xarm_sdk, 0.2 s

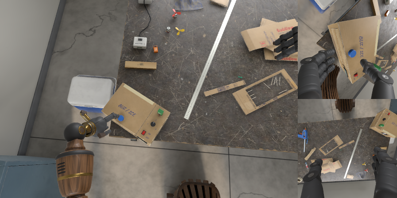R 667 5 656, 0 0 -100, 0 100 0, 126, tips 0 -75 145, 23 74 147, 0 74 147, -23 74 147. L 497 604 211, 36 -35 -87, 61 -61 50, 66, tips 0 43 145, 23 -40 147, 0 -40 147, -23 -40 147. Camera 348 412 1117, 30 2 -95, 9 -100 0
right.set_servo_cartesian([666.6, 4.8, 655.7, -180.0, 0.0, 180.0])
right.set_gripper_position(850)
right.move_thumb(0.0, -75.3, 145.1)
right.move_index(23.0, 73.6, 146.7)
right.move_middle(0.0, 73.6, 146.7)
right.move_ring(-23.0, 73.6, 146.7)
left.set_servo_cartesian([496.9, 604.0, 210.6, 150.0, -0.3, 45.0])
left.set_gripper_position(444)
left.move_thumb(0.0, 43.1, 145.2)
left.move_index(23.0, -40.4, 146.7)
left.move_middle(0.0, -40.4, 146.7)
left.move_ring(-23.0, -40.4, 146.7)

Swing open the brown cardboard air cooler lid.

right.set_servo_cartesian([666.7, 4.0, 655.7, -180.0, 0.0, 180.0])
left.set_servo_cartesian([497.3, 604.3, 206.0, 150.2, -0.4, 46.2])
left.set_gripper_position(442)
left.move_thumb(0.0, 43.5, 145.1)
left.move_index(23.0, -40.5, 146.6)
